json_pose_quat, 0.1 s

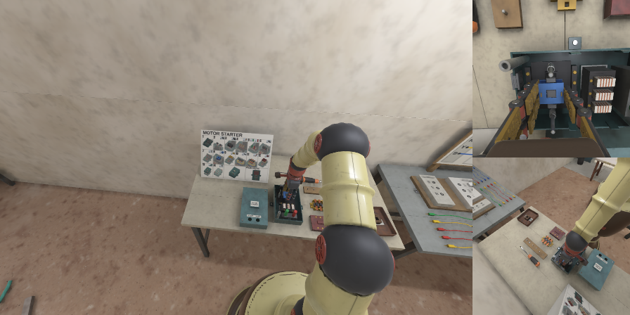R 584 -136 49, 0 0 -100, -99 17 0, 41. Base. Camera 57 185 972, 66 -4 -75, -6 -100 0
{"arm": {"position": [0.584, -0.136, 0.049], "rotation": [0.001, 0.645, -0.764, -0.001], "gripper": 0.041}, "base": [0.000, 0.000, 0.000]}

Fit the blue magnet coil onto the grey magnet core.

{"arm": {"position": [0.584, -0.136, 0.047], "rotation": [0.002, 0.645, -0.764, -0.001], "gripper": 0.054}}
